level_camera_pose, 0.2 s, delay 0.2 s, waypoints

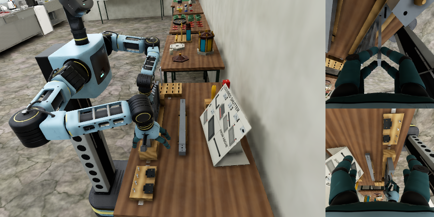R -86 552 544, 3 95 31, -100 0 9, 112, tips 19 -66 131, 19 66 131, -19 66 131, -19 -66 131. L -150 650 893, -14 95 26, -84 2 -54, 2, tips 18 9 131, 19 -10 131, -19 -10 131, -19 8 131. Base. Camera 892, -4 59 81, 100 8 0
R479638386503595531400500509112t500500500i500500500m500500500r500500500 L462663473486595526416502446002t500500500i500500500m500500500r500500500 B500500500

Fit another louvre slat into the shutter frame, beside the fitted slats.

L463664473485595526416502445000t500488494i500521489m500519491r500484492
